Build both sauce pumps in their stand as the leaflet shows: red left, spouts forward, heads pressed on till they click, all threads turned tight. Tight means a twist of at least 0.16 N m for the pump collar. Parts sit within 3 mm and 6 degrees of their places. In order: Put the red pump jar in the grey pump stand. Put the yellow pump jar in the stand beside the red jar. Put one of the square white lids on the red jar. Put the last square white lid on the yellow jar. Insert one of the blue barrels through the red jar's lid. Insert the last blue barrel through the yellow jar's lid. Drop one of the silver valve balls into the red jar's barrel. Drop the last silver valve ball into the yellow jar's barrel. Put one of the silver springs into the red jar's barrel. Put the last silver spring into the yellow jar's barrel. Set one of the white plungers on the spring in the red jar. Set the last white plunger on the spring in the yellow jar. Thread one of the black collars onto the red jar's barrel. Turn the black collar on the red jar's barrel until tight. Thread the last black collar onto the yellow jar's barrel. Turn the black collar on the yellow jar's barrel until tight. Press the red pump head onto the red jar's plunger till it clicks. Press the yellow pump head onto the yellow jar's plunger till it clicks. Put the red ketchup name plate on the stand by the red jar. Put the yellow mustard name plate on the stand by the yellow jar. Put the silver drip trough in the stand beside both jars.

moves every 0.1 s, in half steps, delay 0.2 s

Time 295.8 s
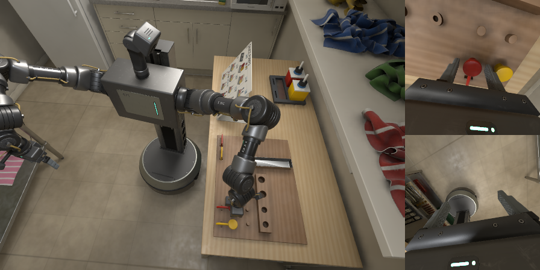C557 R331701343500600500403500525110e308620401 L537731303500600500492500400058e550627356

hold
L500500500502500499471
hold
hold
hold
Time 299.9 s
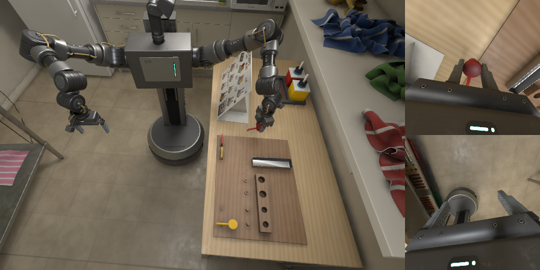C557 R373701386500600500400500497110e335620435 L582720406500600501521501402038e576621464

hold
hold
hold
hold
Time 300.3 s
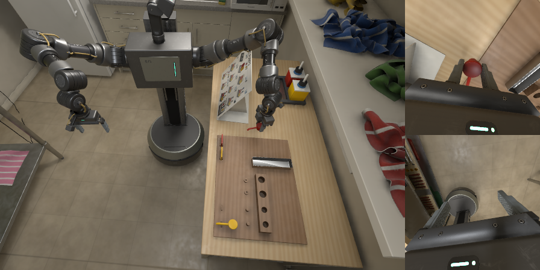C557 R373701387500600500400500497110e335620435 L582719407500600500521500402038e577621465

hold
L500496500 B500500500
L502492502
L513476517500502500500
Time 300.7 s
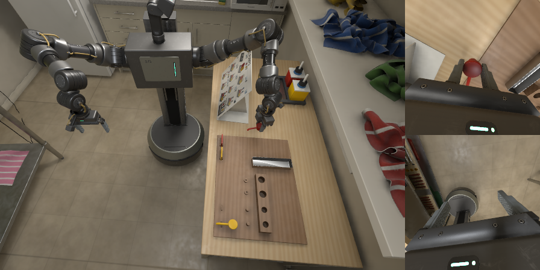C557 R373701387500600500400500497110e335620435 L582719407500600500521500402038e577621465

L526464539
L546458566500504500500
L561462583500506500500
L569464594500508500500
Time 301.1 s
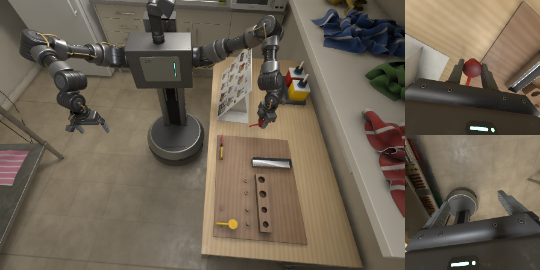C557 R373701386500600500400500497110e335620435 L585715411500600500520500402038e577619469

L571466596502508500500
L571466594502508500500
L571466594502508500500
L571464596502506498500
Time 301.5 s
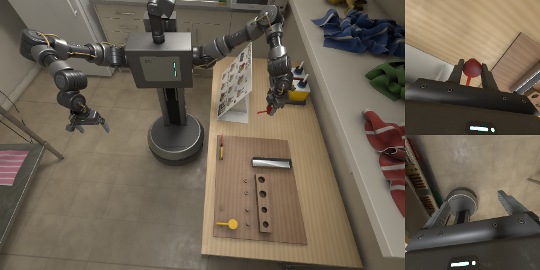C557 R373701387500600500400500497110e335620435 L600707431499600500514500401038e581616489

L571464596502506498500
L571464596500508498500
L571464596500508500500
L571464596502508500500
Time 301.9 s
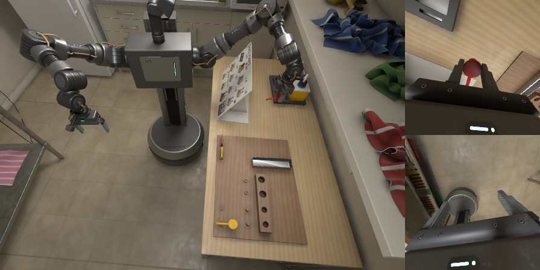C557 R373701387500600500400500497110e335620435 L612701447500600500510500401038e581615500

L571464594502506500500
L571464594502506498500
L569466594500508498500
L571464596500508498500
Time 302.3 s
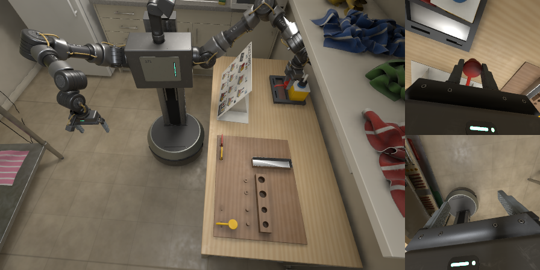C557 R373701387500600500400500497110e335620435 L627694468499600500504500400038e578612509

L571464596502508500500
L571464594502506500500
L571466594502506500500
L571466594500508498500
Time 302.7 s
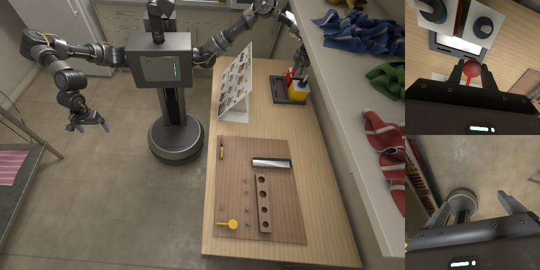C557 R373701387500600500400500497110e335620435 L639688484499600500500500400038e577611509

L569468592500508498500
L561474581502506498500
L550482567502506500500
L530500540
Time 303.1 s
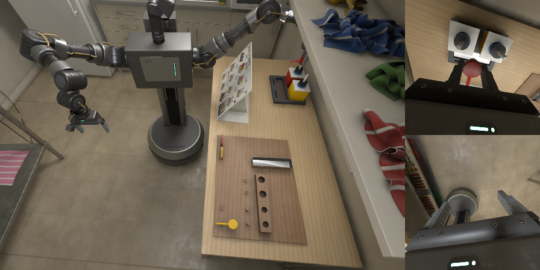C557 R373701387500600500400500497110e335620435 L652681502500600499495499400038e581615504

L513516519
L504518506
L500512502
L500506500
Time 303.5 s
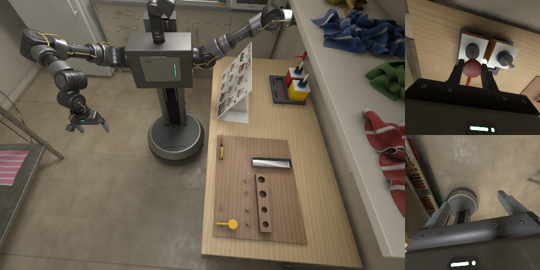C557 R373701387500600500400500497110e335620435 L658682509499600500493500400038e586621503

hold
L500502500
hold
hold
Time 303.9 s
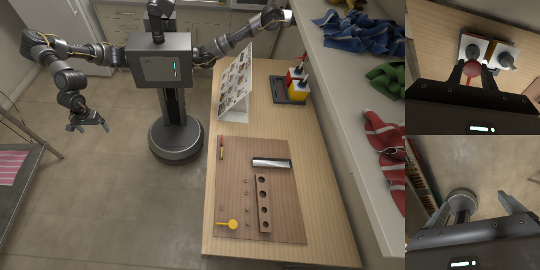C557 R373701387500600500400500497110e335620435 L658683509500600500493500400038e586621503

hold
L498502500
L498504500
L498506500
L498508500
L500512500
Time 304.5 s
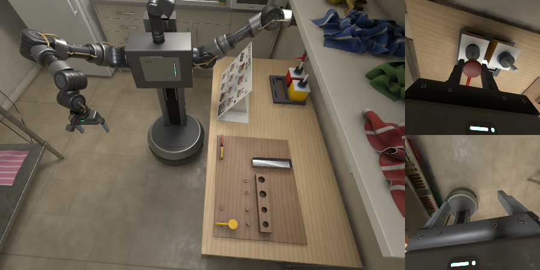C557 R373701387500600500400500497110e335620435 L658684509500600500493500400038e586621504

L500512500
L500512500
L500510500
L500514500
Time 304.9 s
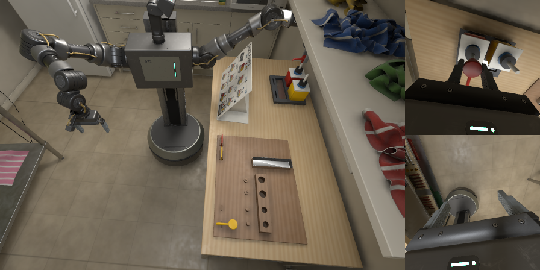C557 R373701387500600500400500497110e335620435 L658686509500600500493500400038e586622504

L500516500
L500520500500500500500
L502520500
L502522500
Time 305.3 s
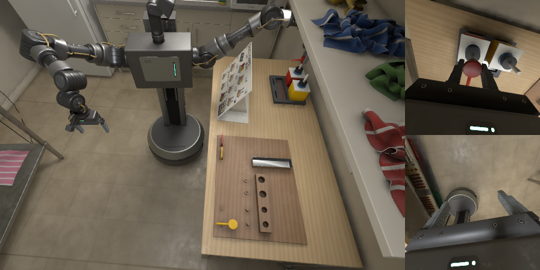C557 R373701387500600500400500497110e335620435 L658687509500600500493500400038e586622505

L502524500
hold
L502516500
L502508500
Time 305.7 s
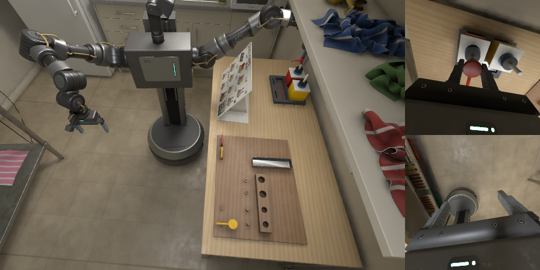C557 R372701387500600500400500497110e335620435 L657688509501600500493500400038e586622506

L502506500
L502502500
L500500500
L500498500
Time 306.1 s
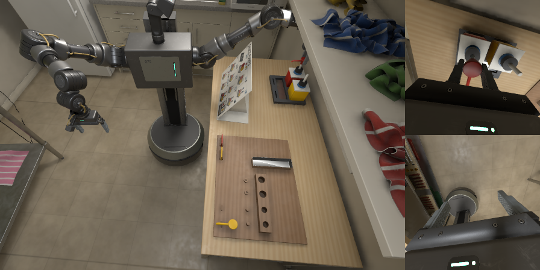C557 R373701387500600500400500497110e335620435 L658688509500600500493500400038e586622506

hold
hold
hold
L500498502500500500512
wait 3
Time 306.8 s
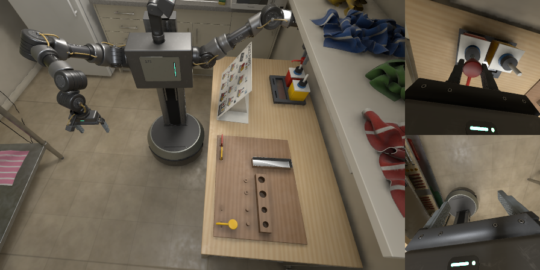C557 R373701387500600500400500497110e335620435 L658688509500600500493500400038e586622506

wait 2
L500494500
L500484500
L498470500
L498458498
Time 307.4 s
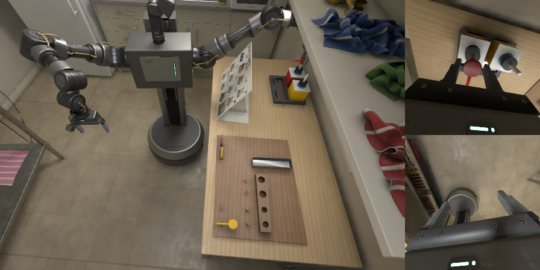C557 R373701387500600500400500497110e335620435 L658687509500600500493500400050e586622506

L498458500
L500466500
L500480500
hold
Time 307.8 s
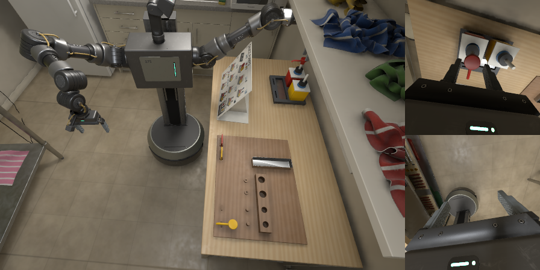C557 R373701387500600500400500497110e335620435 L658680509500600500493500400050e585620503

hold
hold
B503500498
B512500491
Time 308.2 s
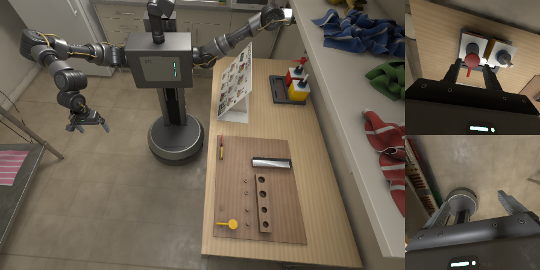C557 R373701387500600500400500497110e335620435 L658678509500600500493500400050e585620502

B526500481
B540499471
R497506490 L499500486 B551498463
L497498488 B559498457
